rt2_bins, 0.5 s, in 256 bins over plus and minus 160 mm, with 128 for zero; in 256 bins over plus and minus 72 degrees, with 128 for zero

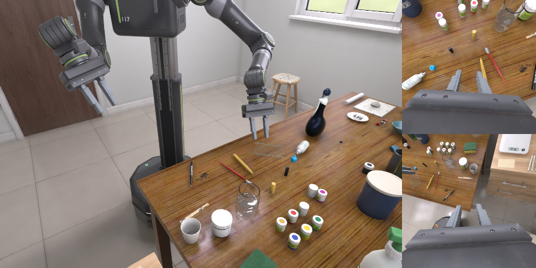R 603 70 331, 12 50 -85, 89 -43 -12, 36. L 360 519 131, 40 21 -89, 36 -93 -6, 36. Camera 1149 444 626, -83 -16 -54, -19 98 0

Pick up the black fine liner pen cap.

0 124 146 134 142 105 177 172 135 169 102 133 107 145 172
